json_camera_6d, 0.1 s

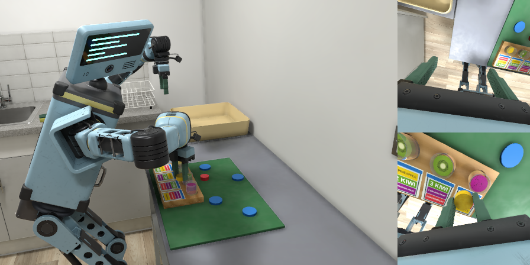R -68 162 1321, 4 94 35, 78 19 -59, 34. L -164 -206 1672, 4 93 35, 25 33 -91, 100. Base. Camera 717, -4 -93 -35
{"right": {"position": [-0.068, 0.162, 1.321], "rotation": [0.620, -0.297, 0.726, 0.783, 0.188, -0.592], "gripper": 0.034}, "left": {"position": [-0.164, -0.206, 1.672], "rotation": [0.968, -0.123, 0.217, 0.247, 0.333, -0.910], "gripper": 0.100}, "base": [0.000, 0.000, 0.000]}

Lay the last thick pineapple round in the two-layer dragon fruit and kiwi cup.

{"right": {"position": [-0.068, 0.138, 1.371], "rotation": [0.620, -0.301, 0.725, 0.784, 0.191, -0.591], "gripper": 0.033}, "left": {"position": [-0.164, -0.206, 1.672], "rotation": [0.968, -0.124, 0.217, 0.247, 0.332, -0.910], "gripper": 0.100}, "base": [0.000, 0.000, 0.000]}
